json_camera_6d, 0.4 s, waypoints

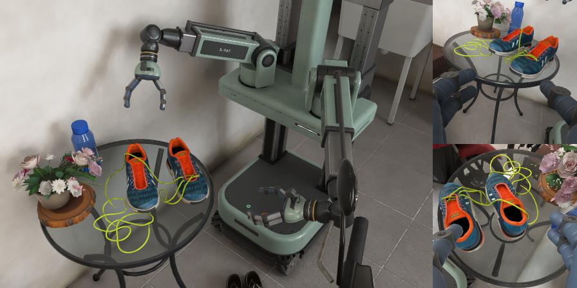R -247 -138 1447, -7 100 -4, -100 -8 -3, 104, tips 0 -61 147, 12 61 148, -12 61 148. L 120 177 1235, -89 -5 46, 37 -67 64, 76, tips 0 51 146, 12 -42 147, -12 -42 147. Camera 1758, 1 -77 -64
{"right": {"position": [-0.247, -0.138, 1.447], "rotation": [0.033, -0.041, -0.999, -0.997, -0.076, -0.030], "gripper": 0.104, "thumb": [0.000, -0.061, 0.147], "index": [0.012, 0.061, 0.148], "middle": [-0.012, 0.061, 0.148]}, "left": {"position": [0.120, 0.177, 1.235], "rotation": [-0.278, -0.740, -0.612, 0.366, -0.671, 0.645], "gripper": 0.076, "thumb": [0.000, 0.051, 0.146], "index": [0.012, -0.042, 0.147], "middle": [-0.012, -0.042, 0.147]}}

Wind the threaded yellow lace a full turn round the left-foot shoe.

{"right": {"position": [-0.183, -0.087, 1.465], "rotation": [0.249, 0.085, -0.965, -0.960, 0.150, -0.235], "gripper": 0.114, "thumb": [0.000, -0.066, 0.146], "index": [0.012, 0.065, 0.147], "middle": [-0.012, 0.065, 0.147]}, "left": {"position": [0.085, 0.194, 1.275], "rotation": [-0.208, -0.797, -0.567, 0.457, -0.592, 0.663], "gripper": 0.047, "thumb": [0.000, 0.037, 0.146], "index": [0.012, -0.026, 0.147], "middle": [-0.012, -0.026, 0.147]}}
